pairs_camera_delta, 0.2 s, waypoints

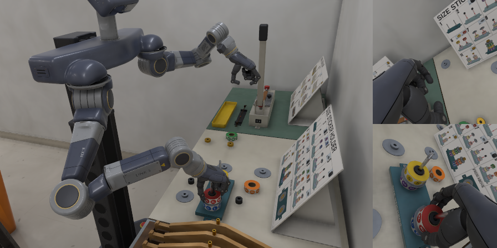R 85 230 945, 6 89 45, 90 -24 37, 50, tips 15 13 125, 24 77 126, 6 78 125, -10 43 56, -22 42 51. L 240 -159 1180, 5 89 45, -97 -6 23, 23, tips 17 -20 107, 16 -74 108, 6 -44 74, -10 -40 66, -22 -39 60. Base. Camera 697, -5 -89 -45

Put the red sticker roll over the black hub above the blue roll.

R: position x=+1 y=-1 z=+0 grip=+2 thumb thumb_x=+0 thumb_y=-2 thumb_z=+0 index index_x=+0 index_y=+1 index_z=+0 middle middle_x=+0 middle_y=+1 middle_z=+0 ring ring_x=+0 ring_y=+0 ring_z=+0 little little_x=+0 little_y=+0 little_z=+0 | L: position x=+35 y=+29 z=+2 rotation rx=-0.1 ry=+0.0 rz=-0.1 grip=+1 thumb thumb_x=+0 thumb_y=+0 thumb_z=+0 index index_x=+0 index_y=+0 index_z=+0 middle middle_x=+0 middle_y=+0 middle_z=+0 ring ring_x=+0 ring_y=+0 ring_z=+0 little little_x=+0 little_y=+0 little_z=+0 | base forward=+0 left=+0 turn_left=+0.0
